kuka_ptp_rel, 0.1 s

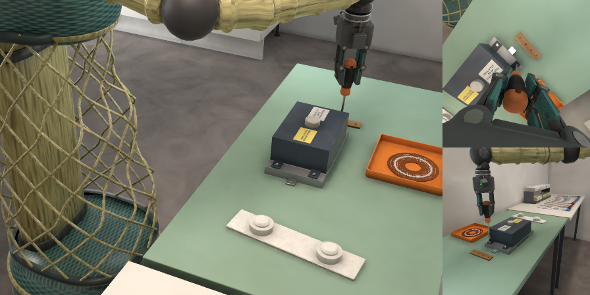R joints 81 14 92 76 -99 -87 123, 835 91 1011, 0 0 -100, 87 49 0, 30. Torso joints 805. Camera 1088 -1362 1701, -32 78 -54, 92 40 3

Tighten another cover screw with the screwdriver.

PTP_REL {A1 0.06, A2 -0.01, A3 -0.14, A4 -0.04, A5 0.18, A6 -0.01, A7 10.62}
GRIP(21.1)
